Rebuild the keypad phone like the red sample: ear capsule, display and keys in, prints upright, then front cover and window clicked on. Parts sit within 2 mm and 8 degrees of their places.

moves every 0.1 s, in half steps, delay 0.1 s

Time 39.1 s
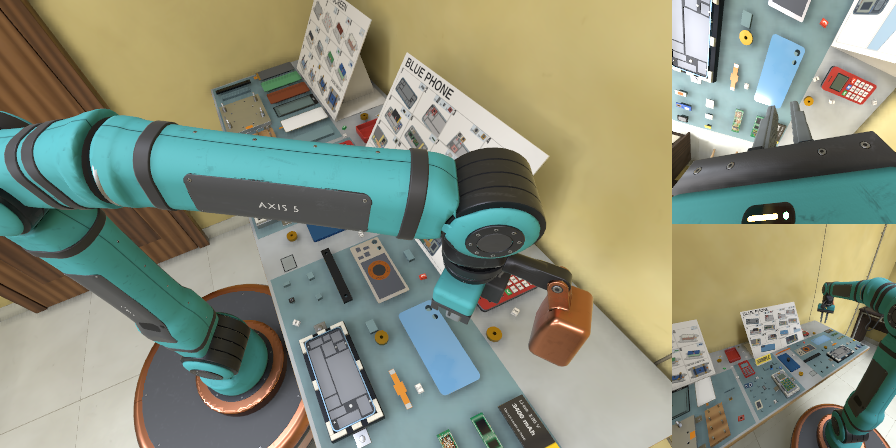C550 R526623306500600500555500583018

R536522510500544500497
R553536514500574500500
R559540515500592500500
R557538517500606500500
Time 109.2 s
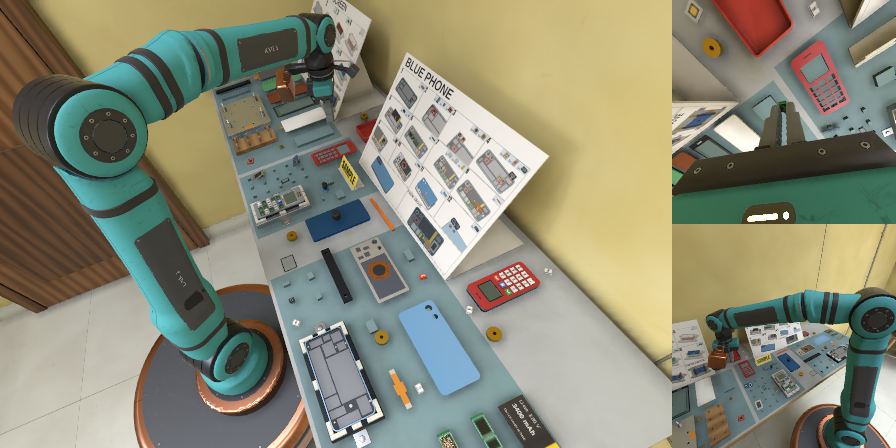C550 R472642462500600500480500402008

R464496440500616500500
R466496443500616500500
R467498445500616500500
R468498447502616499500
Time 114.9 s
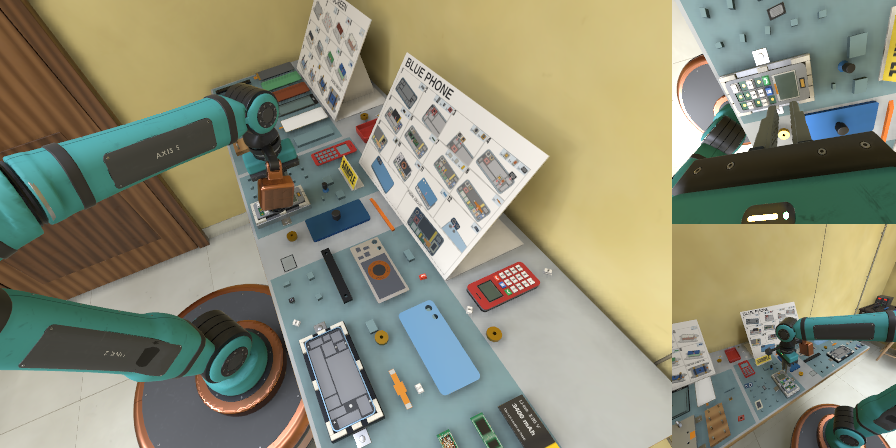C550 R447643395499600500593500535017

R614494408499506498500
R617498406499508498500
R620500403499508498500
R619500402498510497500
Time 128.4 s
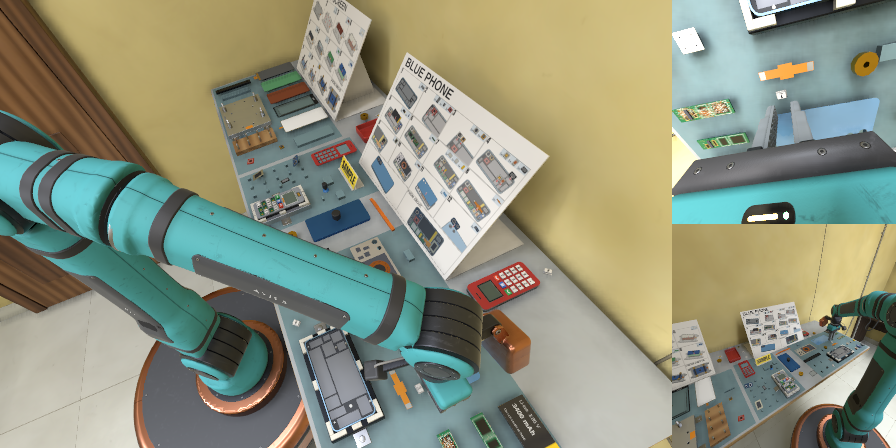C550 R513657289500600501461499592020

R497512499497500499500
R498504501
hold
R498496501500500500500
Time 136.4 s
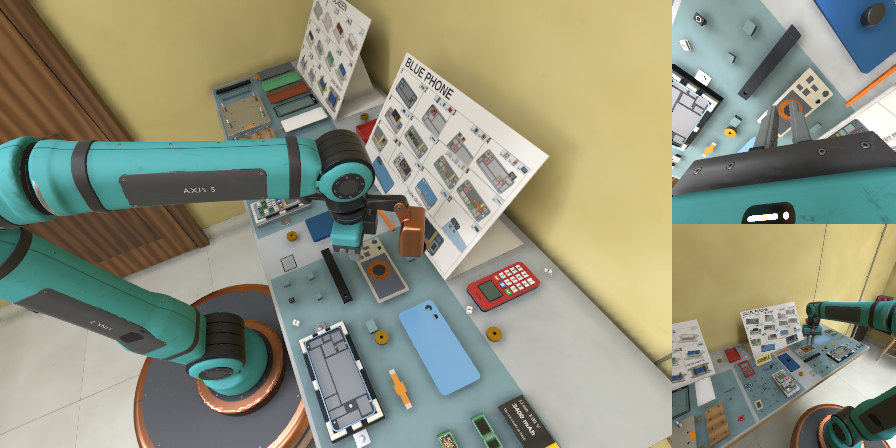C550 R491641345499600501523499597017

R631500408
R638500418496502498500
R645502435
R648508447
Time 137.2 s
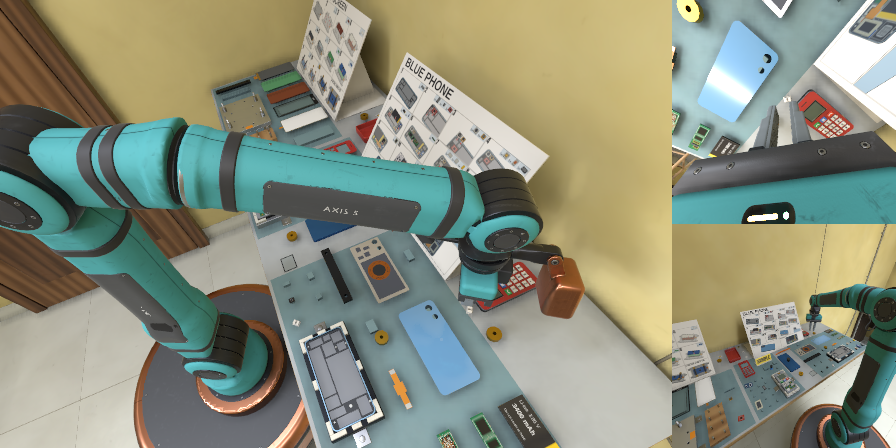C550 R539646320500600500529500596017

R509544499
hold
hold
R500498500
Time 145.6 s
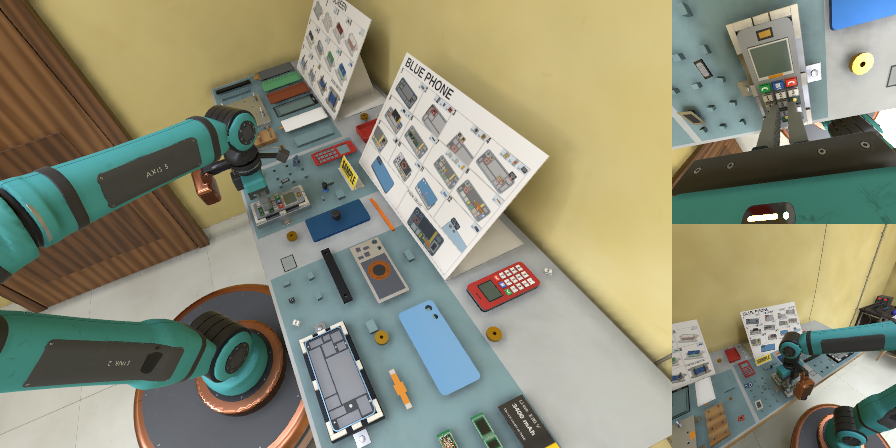C550 R431652396500600499537500407012

R498498501
hold
hold
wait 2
R506470505502502499500
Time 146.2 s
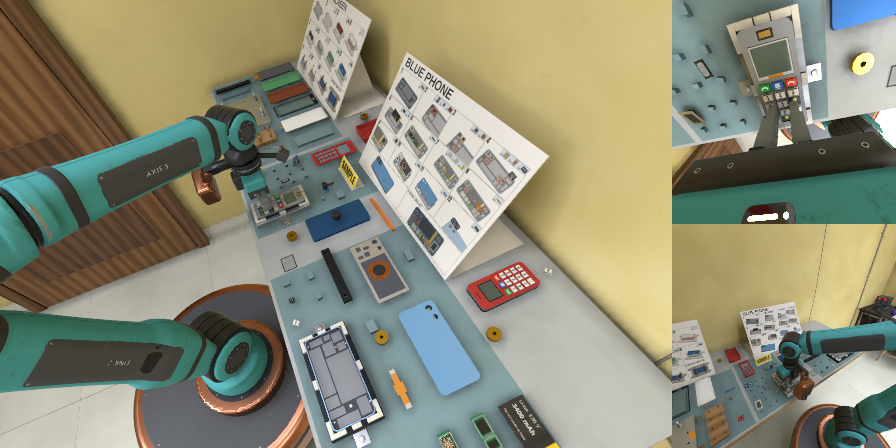C550 R431652397500600499537500407017

R521444517502510499500
R555434542502528496500
R589446567502548492503
R617470587501568487500
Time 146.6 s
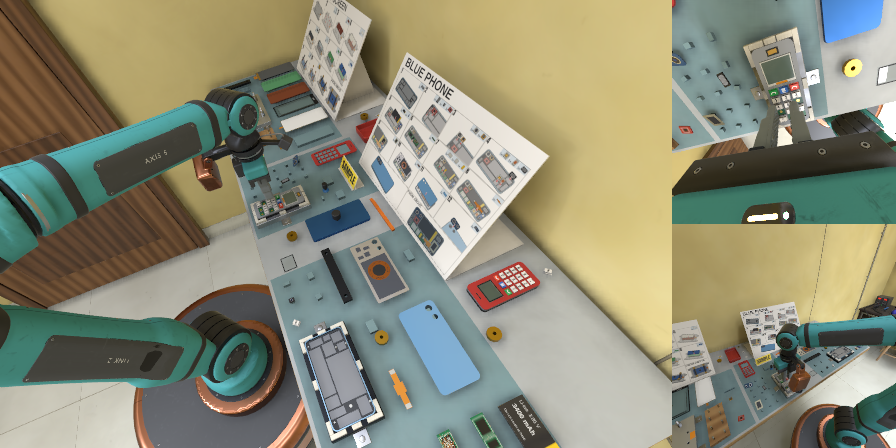C550 R436644401501600501527500404017

R628486595500580486500
R631496597499592484500
R633498598496596481500
R631500597494600480500
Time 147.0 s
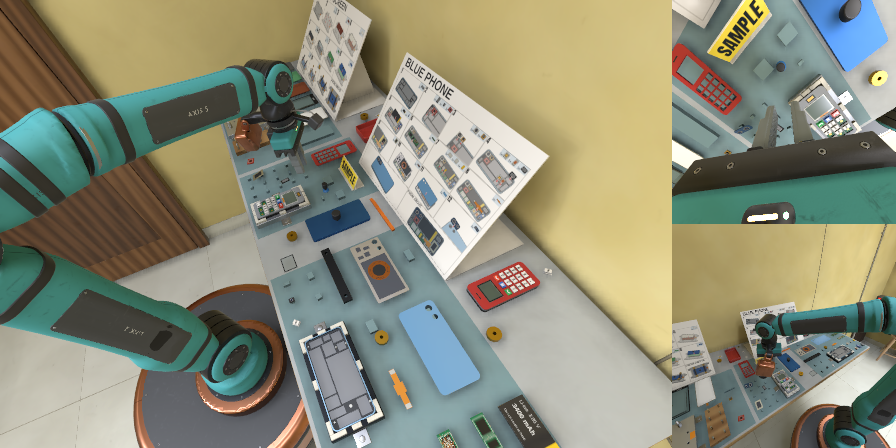C550 R462641419510599496471499404020

R630500598492598481500
R629502596490594485500
R629506596491586487500
R621526589490574490500
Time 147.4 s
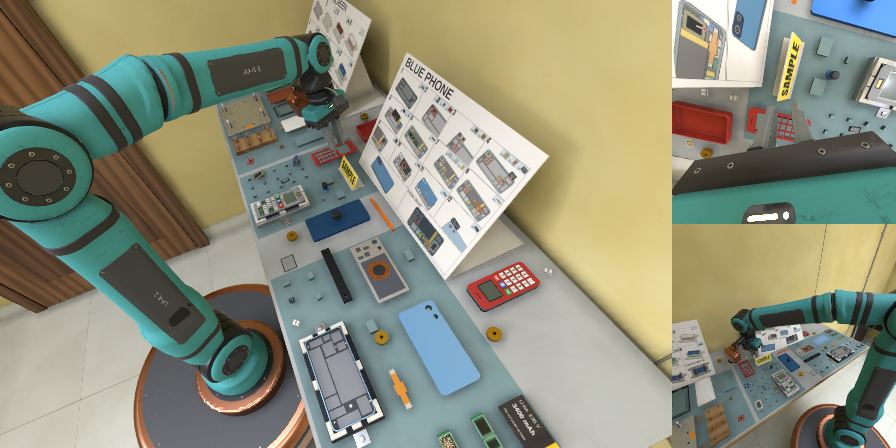C550 R484642437512598483423499436020

R608546576492558491500
R572564552494536495500
R537566526
R511546505
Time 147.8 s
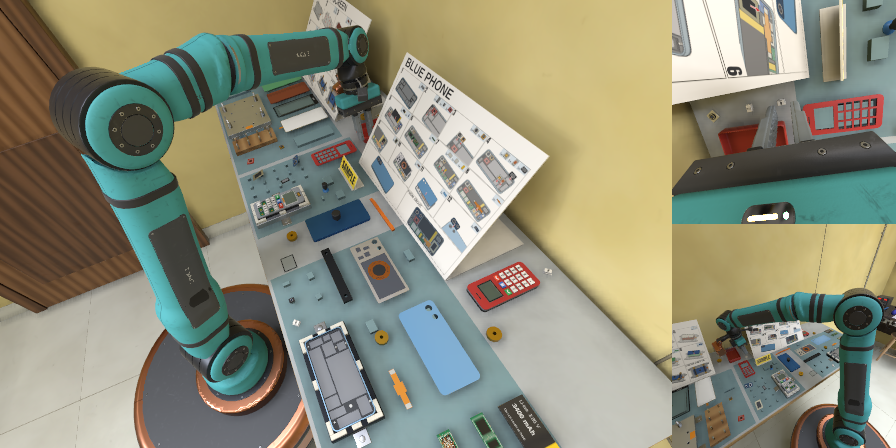C550 R499652448510597476409499459020

hold
hold
R498498501
hold
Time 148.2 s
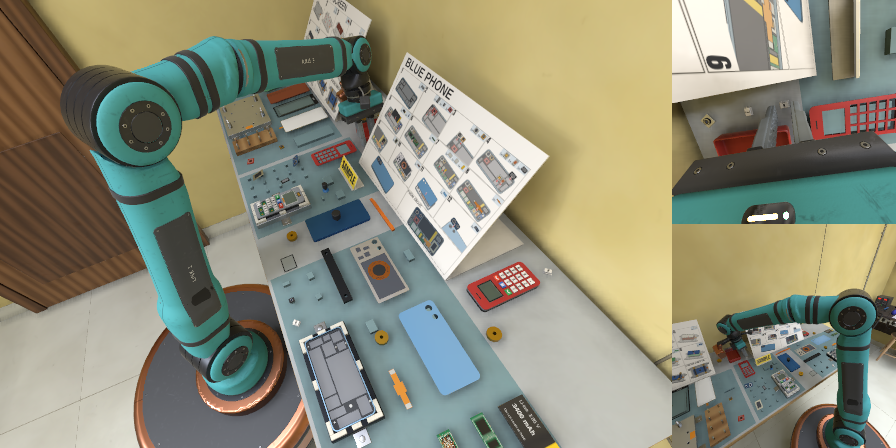C550 R500654448511597476409500459020

R499498498
R503506491500502500500
R504514485
R504520485
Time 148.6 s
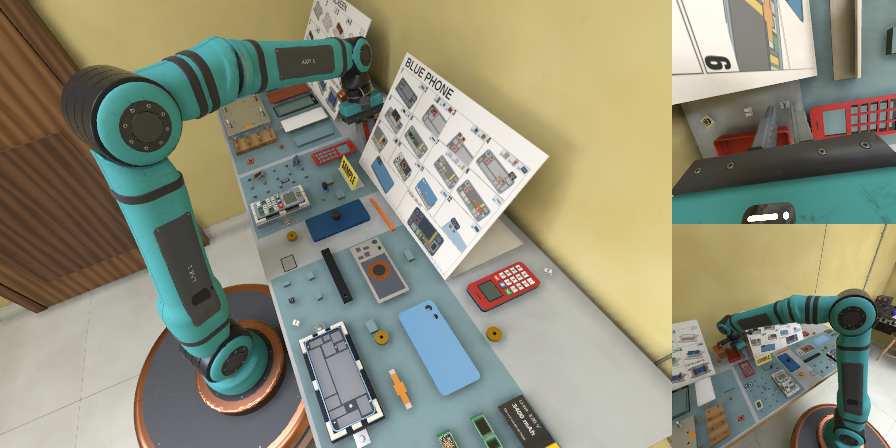C550 R500655447511597476409500460020

R500518490502502499500
R499512496
hold
hold
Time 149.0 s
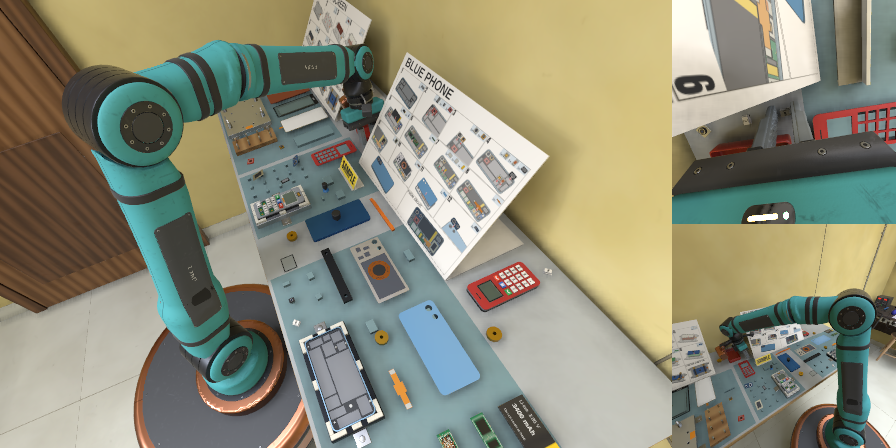C550 R501659446511597477408501461020

hold
R498496497500500500497
hold
R499496498500500500497
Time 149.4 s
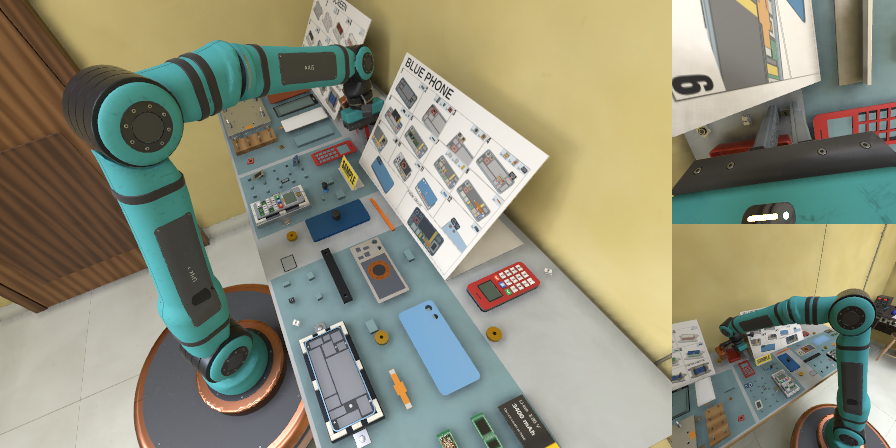C550 R501659446511597476408500461017

R497498499
R497498499500500500497
hold
R499498498500500500497
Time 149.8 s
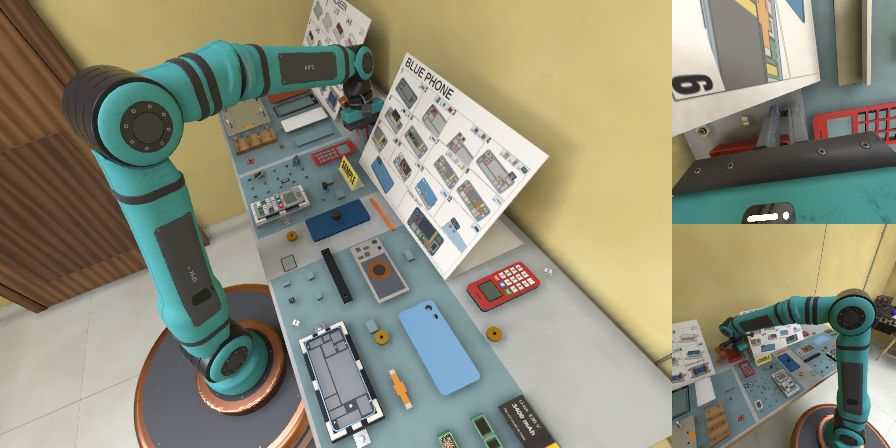C550 R501659446510597476408500461012

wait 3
R499466498
R492436496
R463408482
R429408464
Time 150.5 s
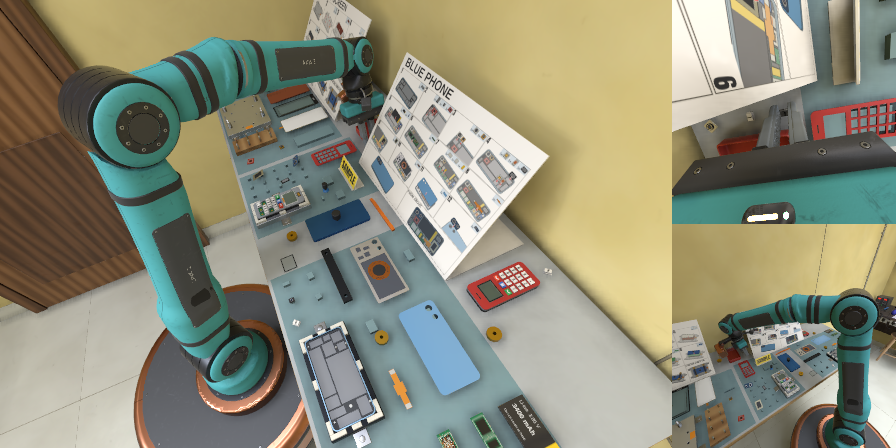C550 R500652446510597476408500461012

R392430445
R372460433500502500500
R359486424500514500500
R359494422500534500500
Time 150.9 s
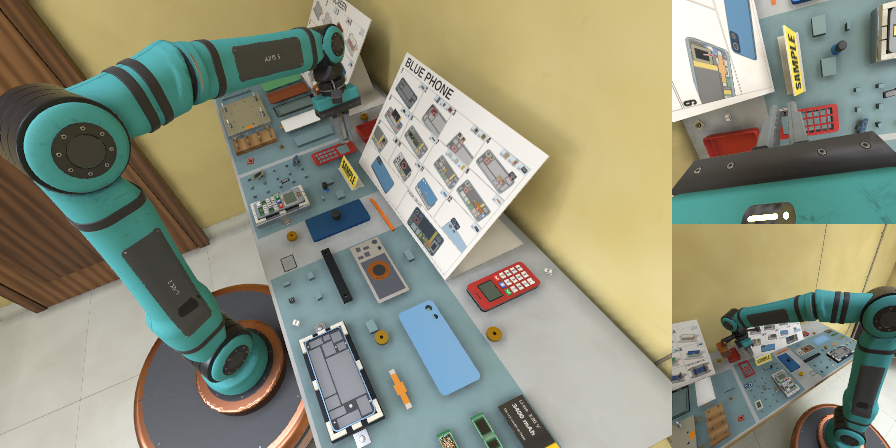C550 R482642436511597476408501461012

R367498419501566502500
R378498416499594503500
R391500415499612503500
R401498415499618503500
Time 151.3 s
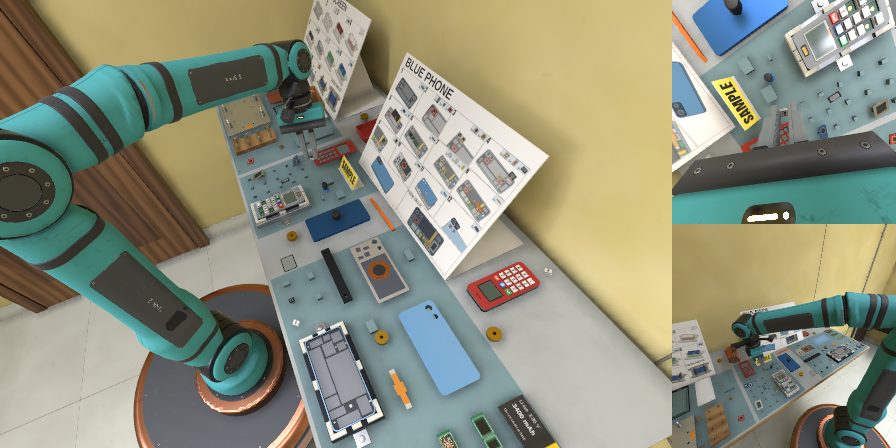C550 R459641422501597474400501501012

R410498411501618502500
R415500408501618502500
R415512401499614503500
R418524401498604501500
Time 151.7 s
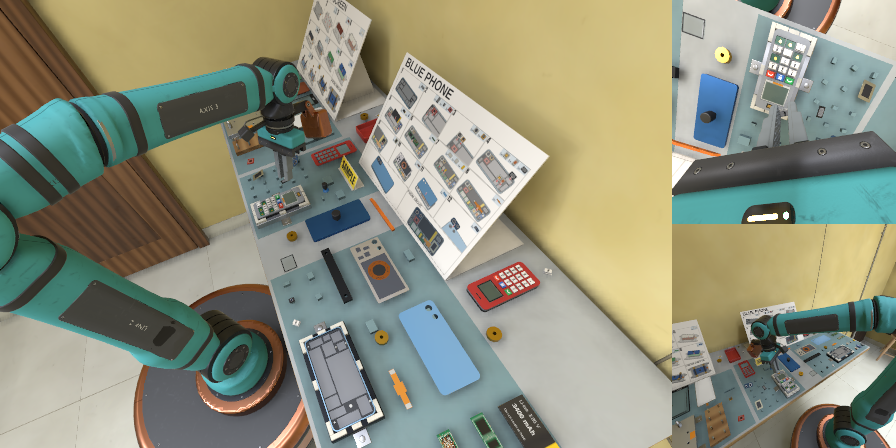C550 R442642404481597483432500573012

R436540420498576501500
R458548449500546500500
R481538476500520500500
R493518493
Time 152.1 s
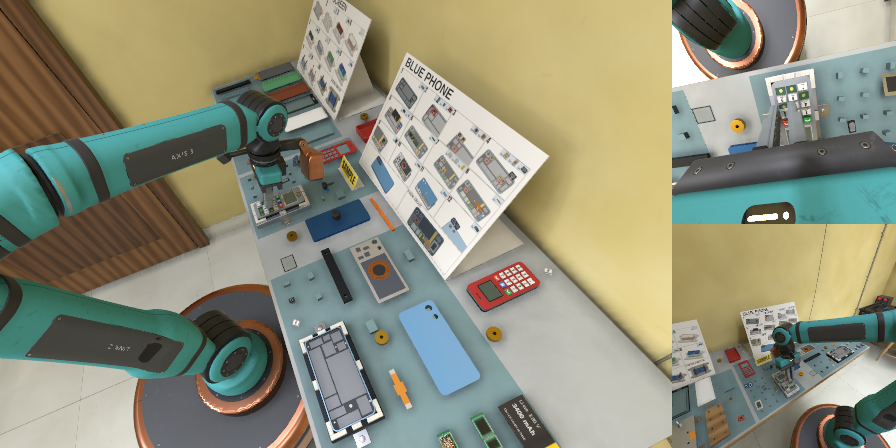C550 R433650393476597491463500593012

hold
hold
hold
R498504501
R498508501
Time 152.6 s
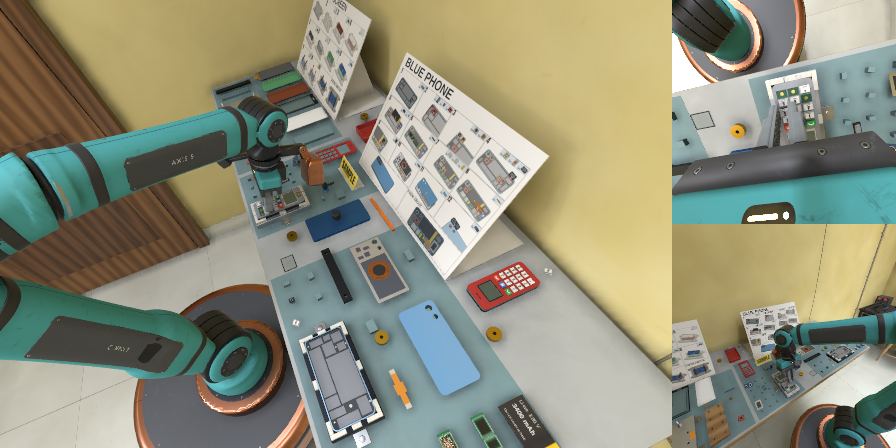C550 R433650393476597491463500593012

R498508501
R500506500
hold
R499502498
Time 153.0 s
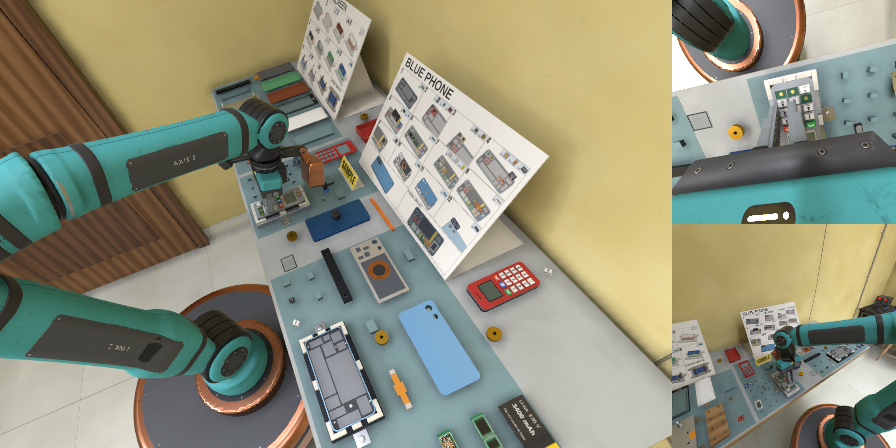C550 R433652393476597491463500593012

R497500499
hold
hold
R497500499500500500505
R497498499
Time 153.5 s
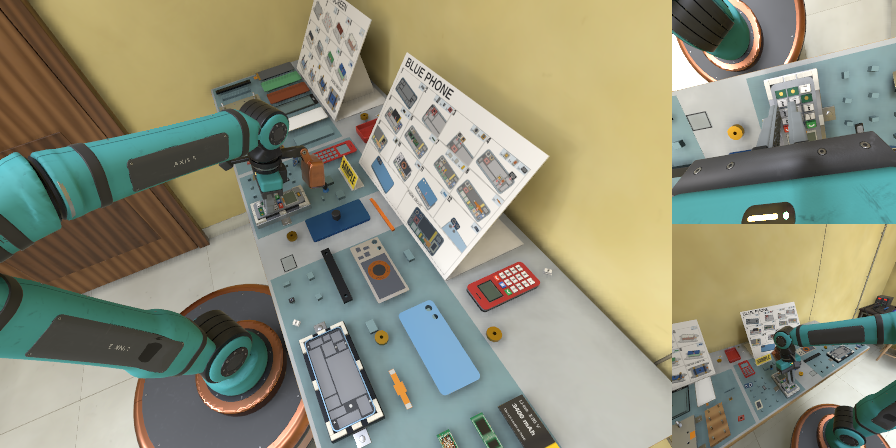C550 R433652393476597491463500593012

hold
hold
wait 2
R504472509501500497507
R512446525503500493540
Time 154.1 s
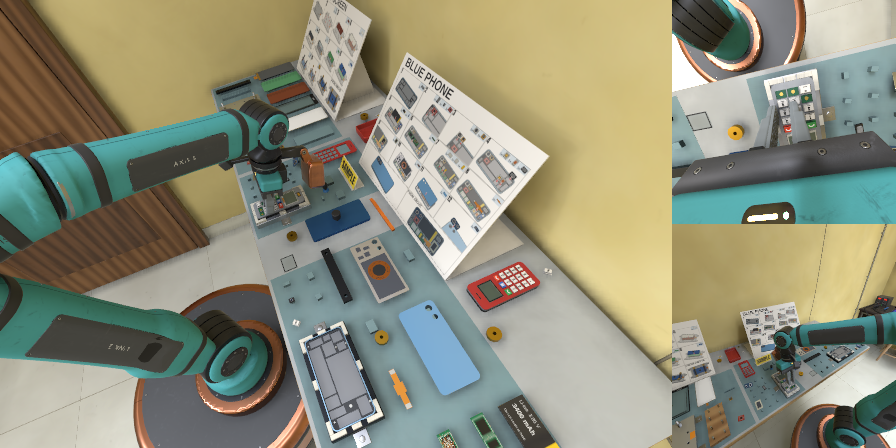C550 R433652393476597491463500593017

R535436561509500482540
R554450596516500470540
R570470624524500457540
R575486635528500449524
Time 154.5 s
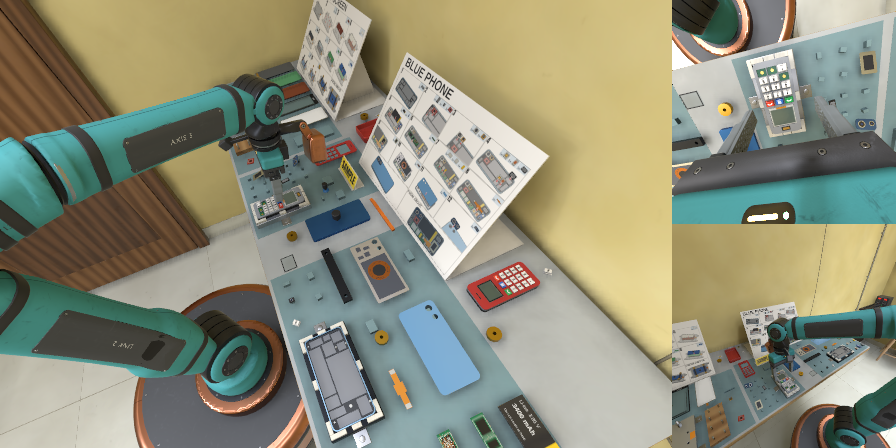C550 R440642405488599496463499593092

R579494637532500444500
R581498636534498440500
R589498633534496440500
R594498627533496441500
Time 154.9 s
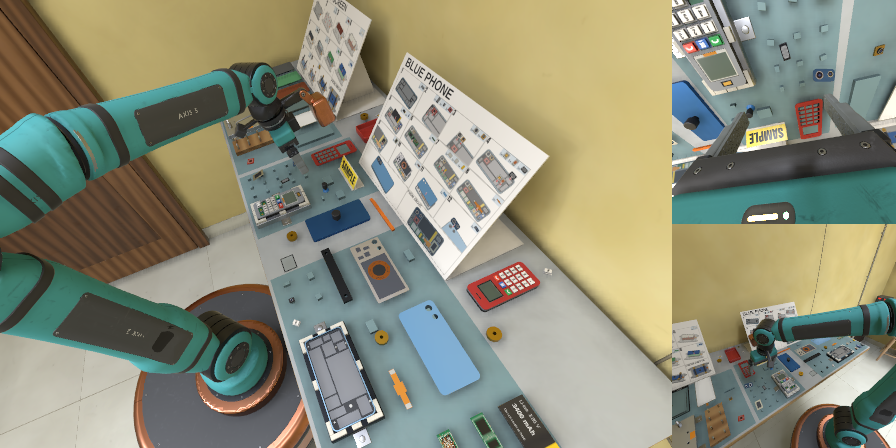C550 R454641429521597514461495592105

R606498619528496449500
R613498609524496457500
R624498597517498472500
R632498584
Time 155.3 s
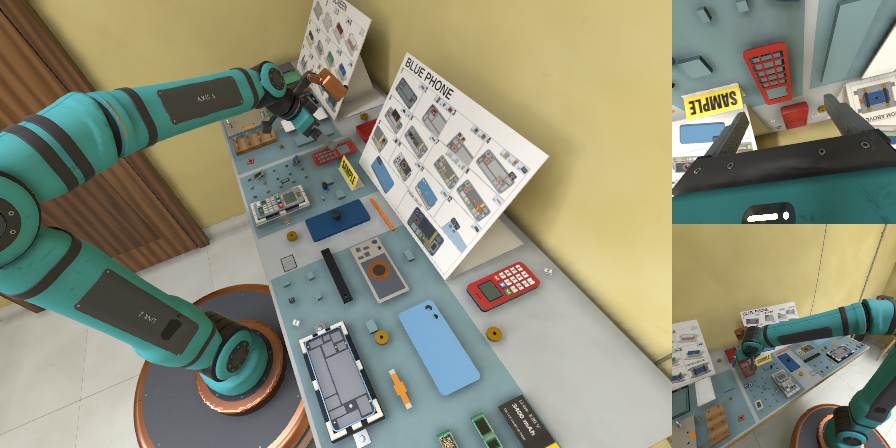C550 R476641452548582530457492590105

R641500571
R645504561
R640522552
R624542544
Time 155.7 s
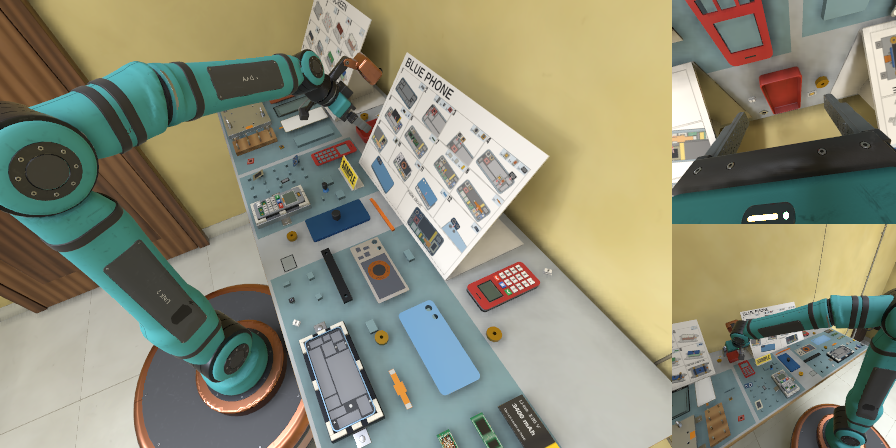C550 R497642463549581531457492590105

R585560529
R545562513
R514544503
hold
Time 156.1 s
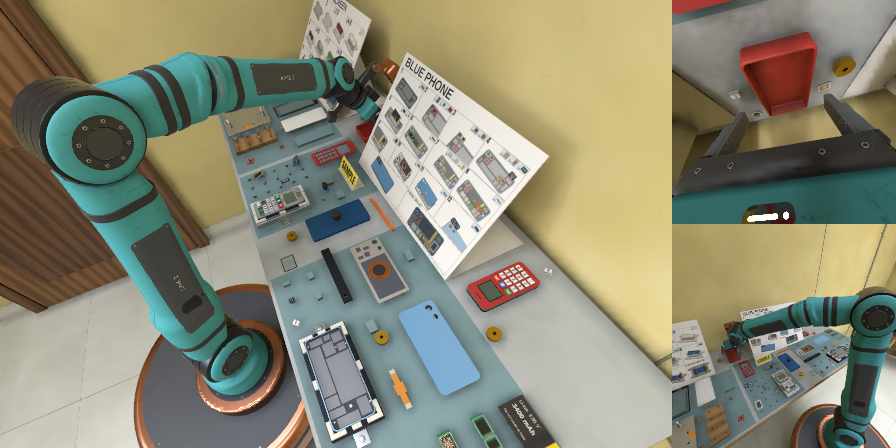C550 R511652468550581532457491590105

hold
hold
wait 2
R499506498
R499512498
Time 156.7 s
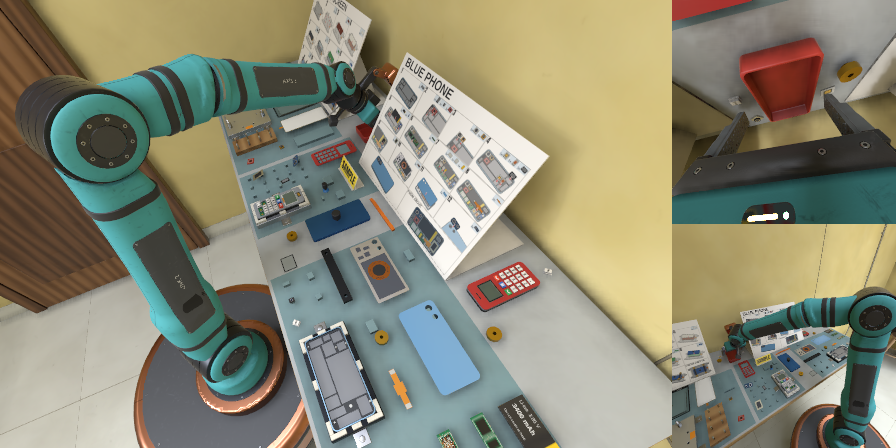C550 R512654468550581532457492590105

R499516498
R498512497
R495506496
R489502495
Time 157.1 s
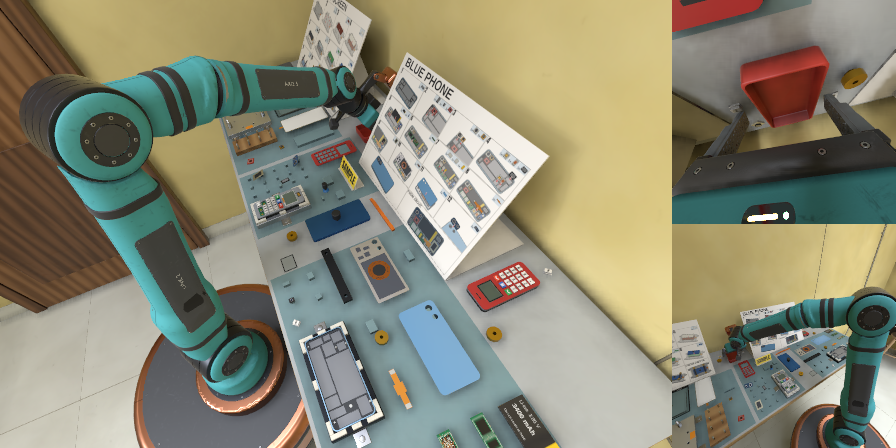C550 R512657468550581532457491590105

R476498490
R464496486
R460496484
R464498486
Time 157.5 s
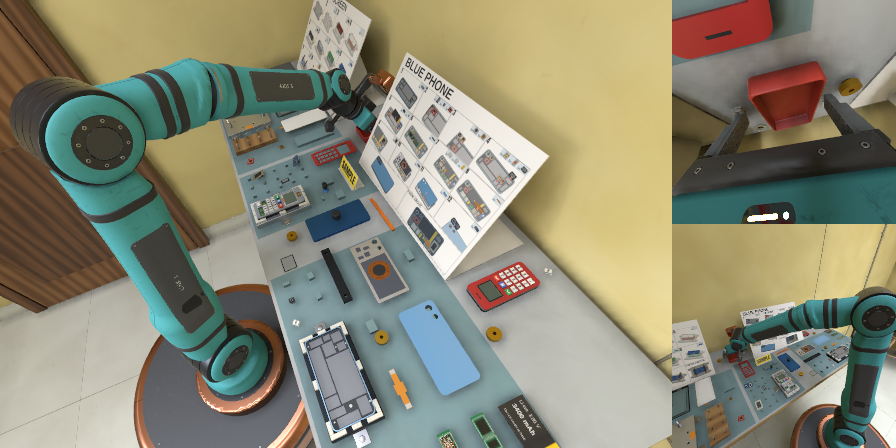C550 R507657466550580532457492590105

R471498486
R471498486
R469496487
R469498487
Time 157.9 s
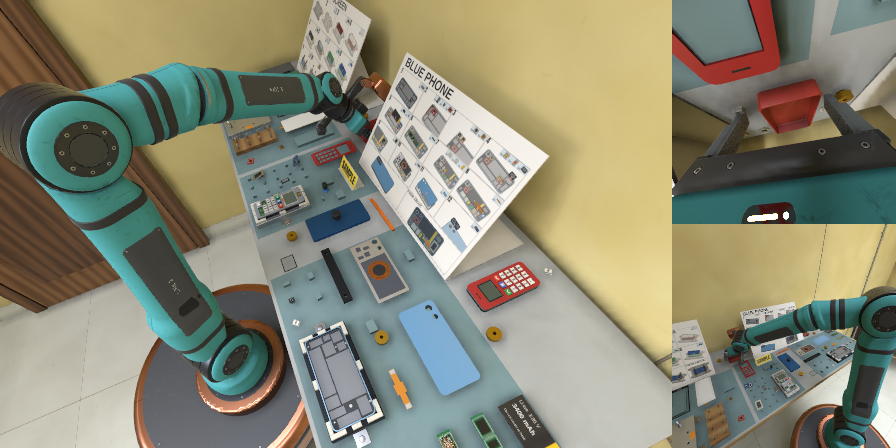C550 R502657464550580532457492590105

R470498489
R472498488
R479496490
hold
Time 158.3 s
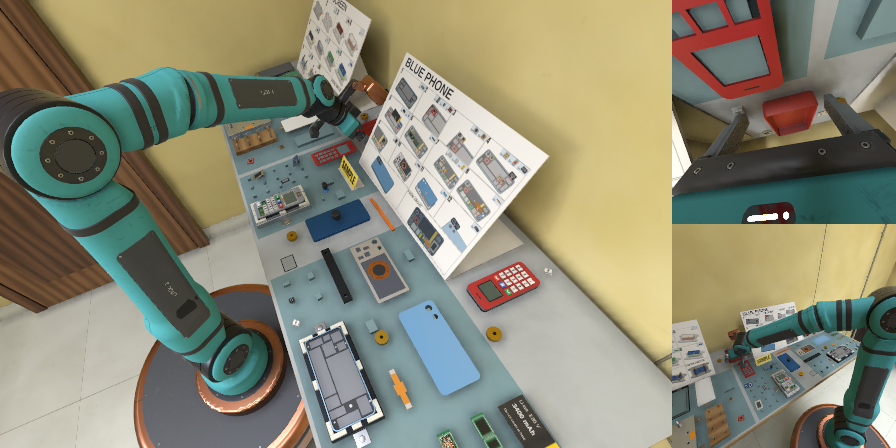C550 R497657462550581532457492590105

hold
hold
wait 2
R500494500
R503490501
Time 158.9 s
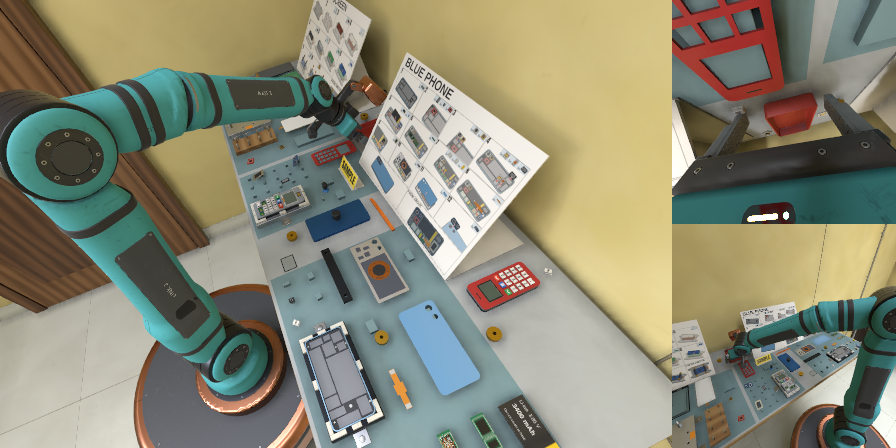C550 R497657462550581532457492590105

R503484501
R499476498
R495454496500496500500
R491434494499492503490
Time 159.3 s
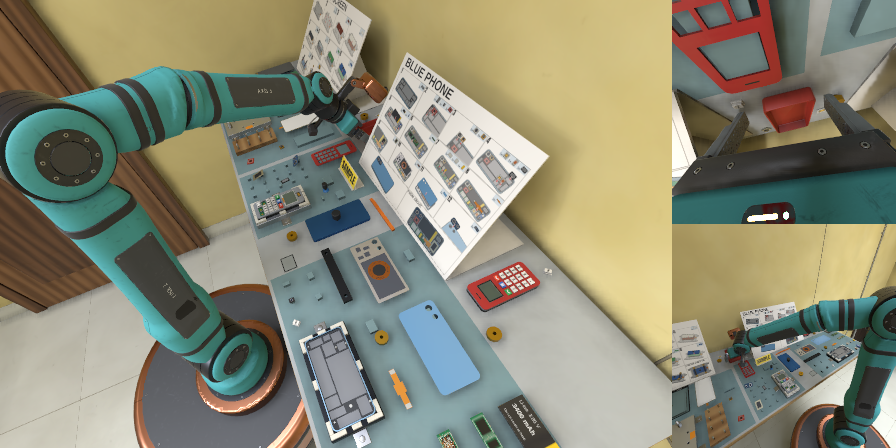C550 R497654462550581532456492590105

R482434488492478510500
R473448485485462517500
R466462482481450522500
R458470480476440526460
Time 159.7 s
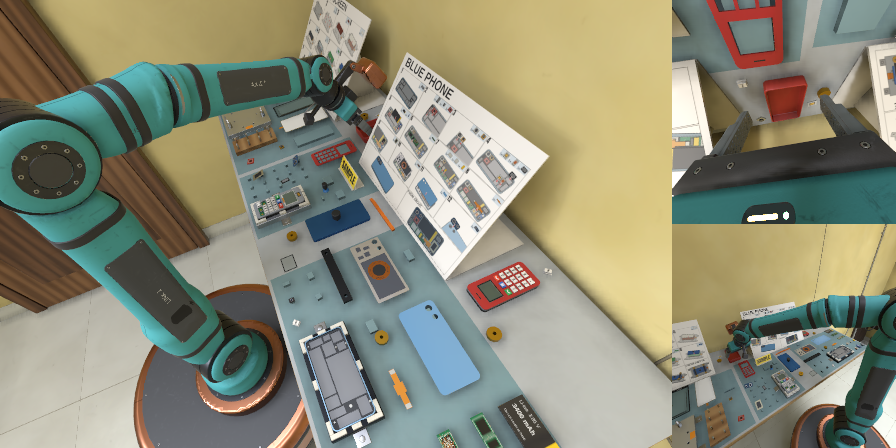C550 R493644460536587534441494580095

R450478473467426530460
R451488468457412529460
R469496461448402526460
R497498461443400519500
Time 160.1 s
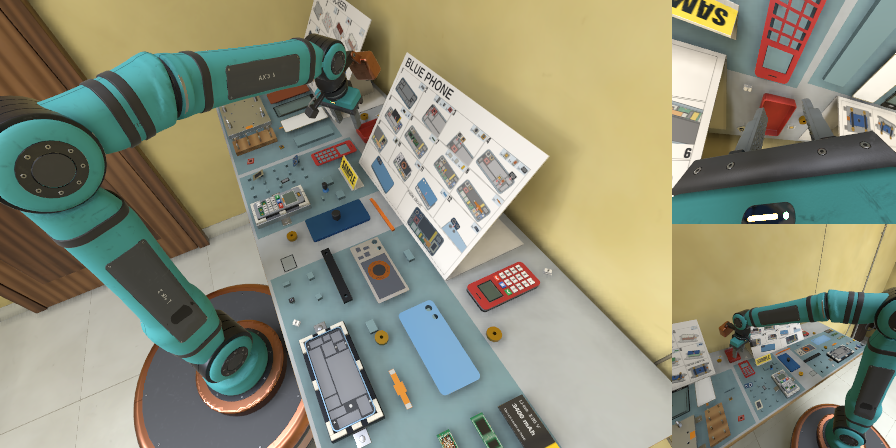C550 R486642455510596525414496550038

R530500470439398510500
R555510477441400502500
R565534485441402492500
R558554489450418488500
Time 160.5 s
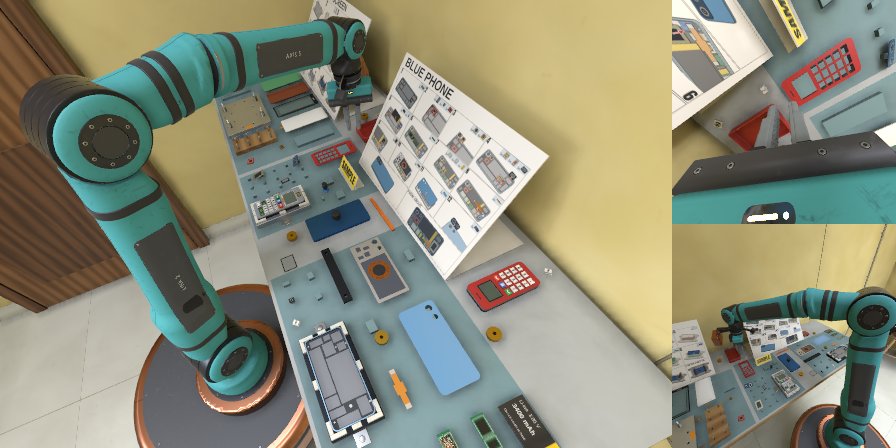C550 R493644450501599488401500484015

R539564493469448490500
R518558495
R505536497
hold
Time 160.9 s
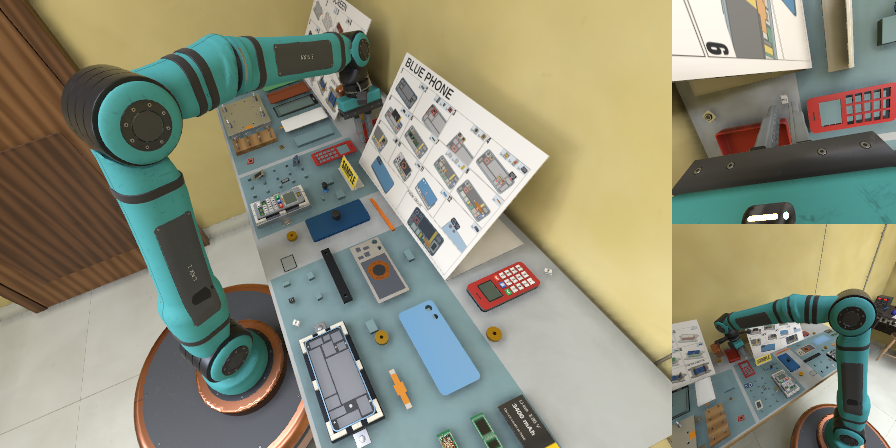C550 R498654450510597476408500462015

hold
hold
R503506483500498500500
R506514474500496500500
R506520474
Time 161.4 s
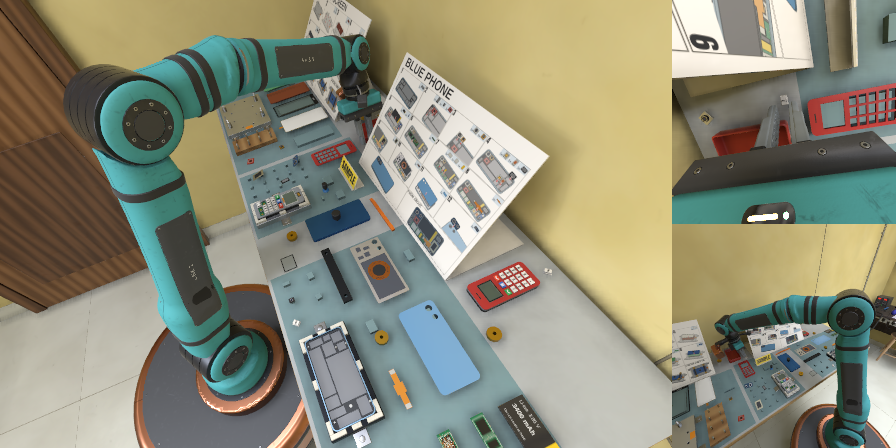C550 R499655449510597476408500462015

R503518486
R499512496
hold
R499498498
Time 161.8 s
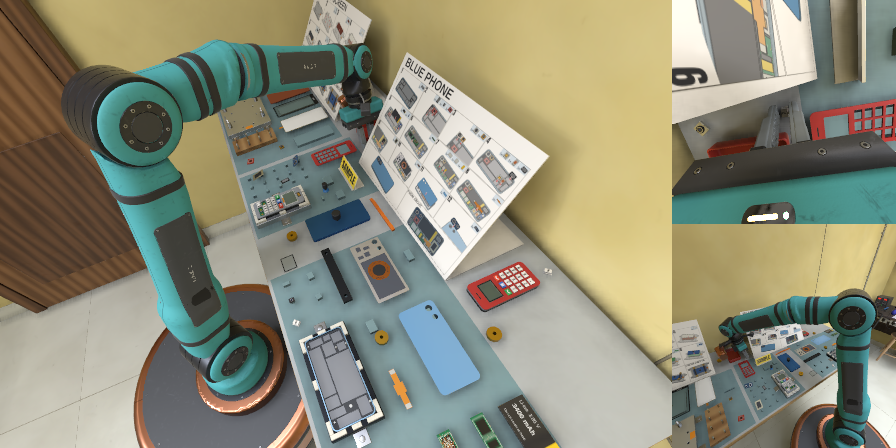C550 R500659446510597476408500461015

R499498498502498499497
hold
R499498498500500500497
hold
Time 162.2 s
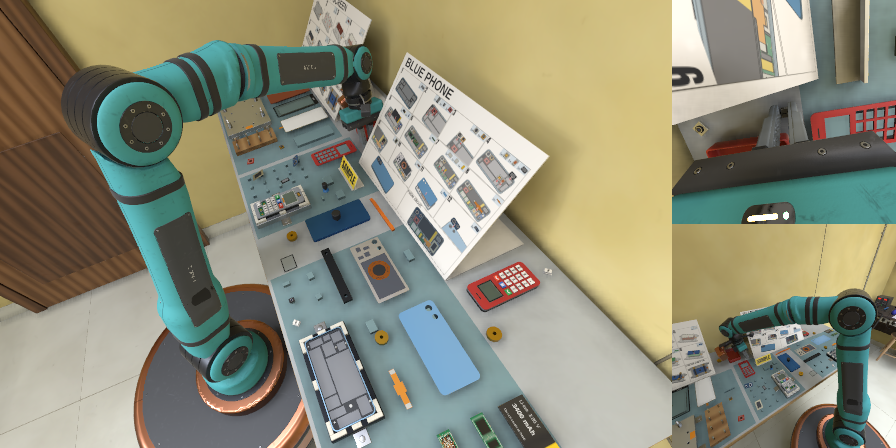C550 R500659446511597477408500460008

R499496498500500500497
hold
hold
hold
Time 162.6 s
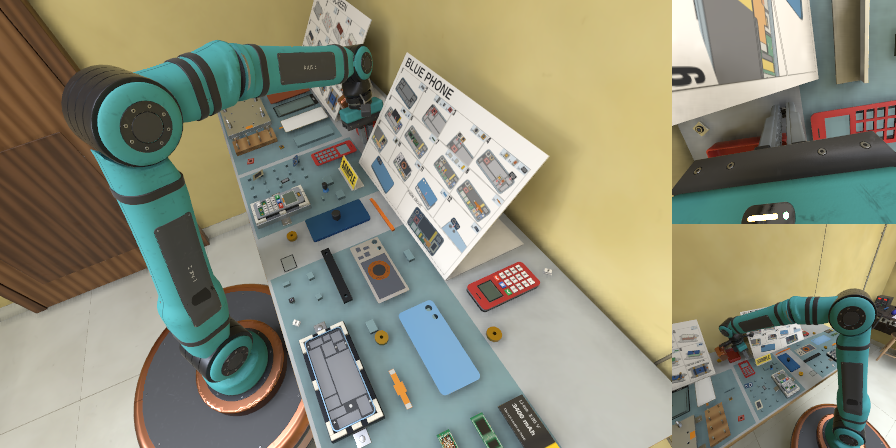C550 R500659446510597477408500460008

hold
R497466499
R491434494
R464406476
R428408452
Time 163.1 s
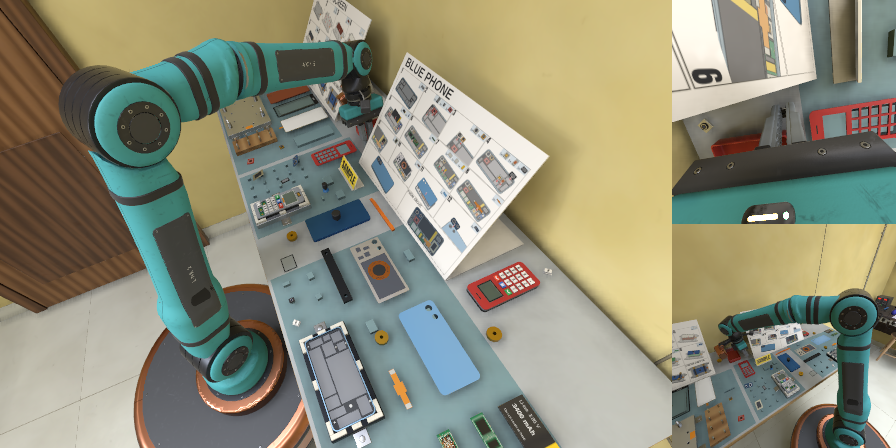C550 R499654446510597477408500460008

R394430430500502500500
R375462416
R363488409
R362496408500502500500
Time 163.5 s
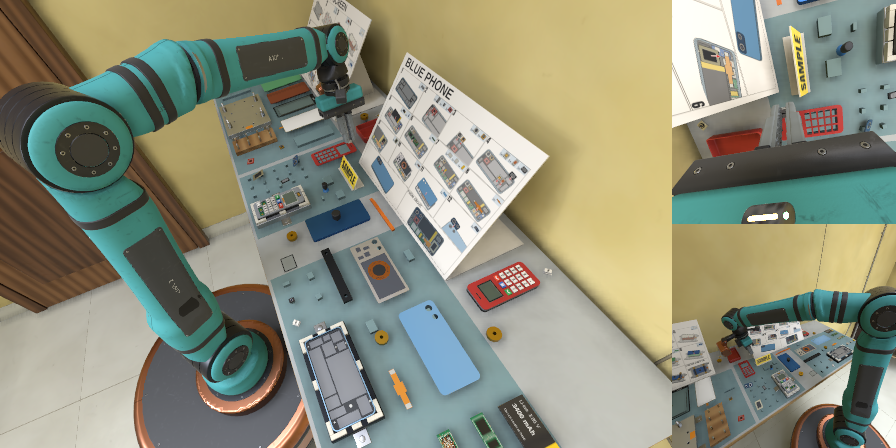C550 R484642436511597477408501460008

R359498407
R361498406500504500500
R359500407
R359502407499504503500
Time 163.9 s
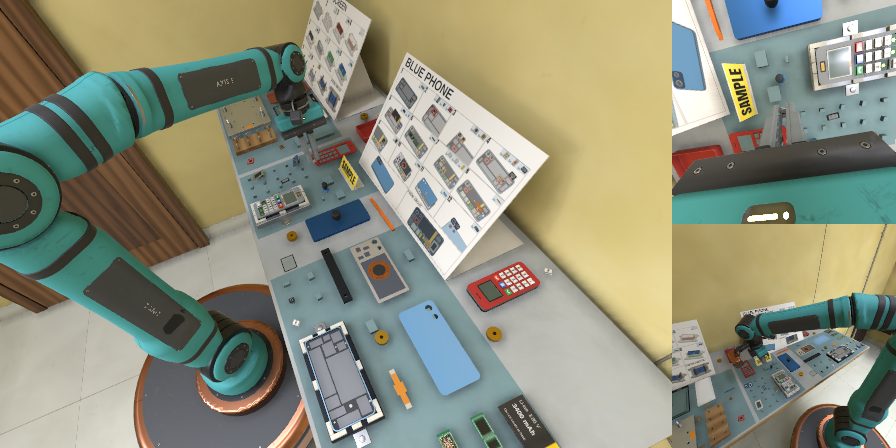C550 R460641420511597477408501461008

R363510409
R374524414
R404540434
R439550460
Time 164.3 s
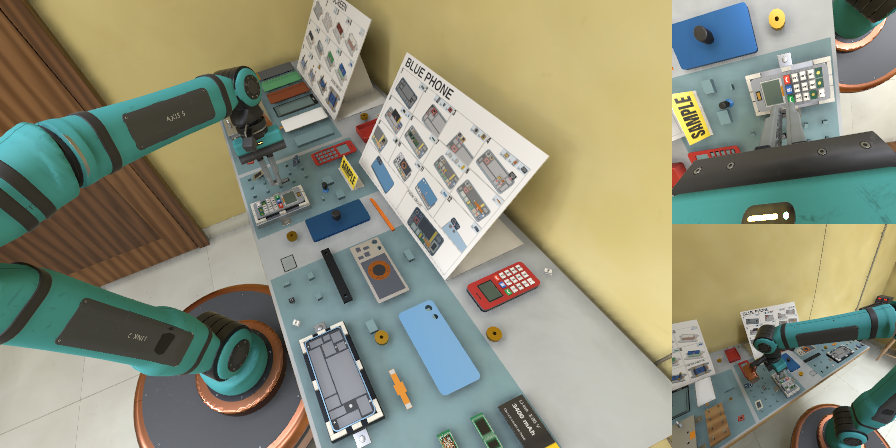C550 R434644402511597476407501462008

R472540483
hold
hold
hold
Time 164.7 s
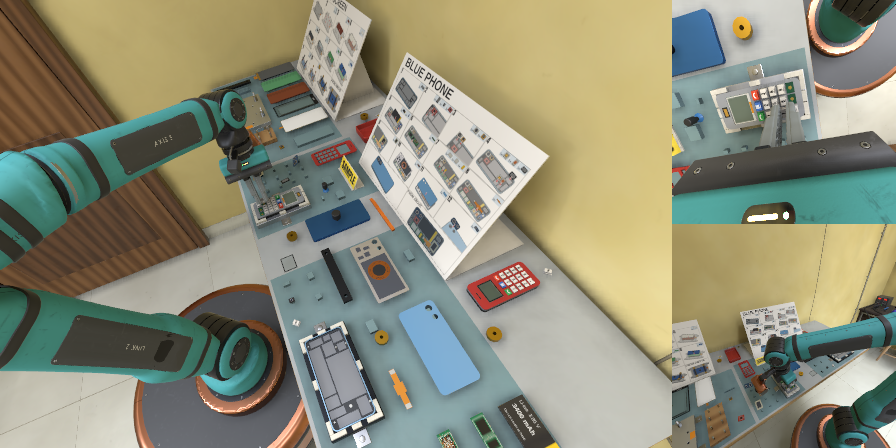C550 R429650398510597476407500463008

R497504502
R497508502
R497508502
R497506499
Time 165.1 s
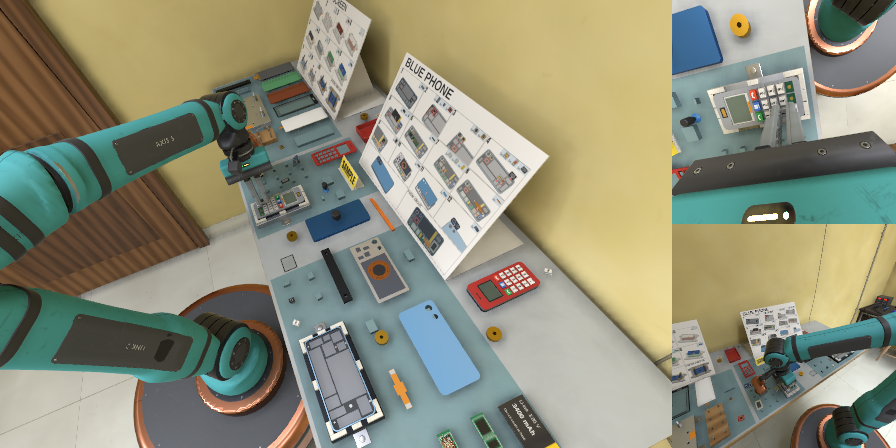C550 R429651399509597476407500463008

hold
R497502499
hold
hold
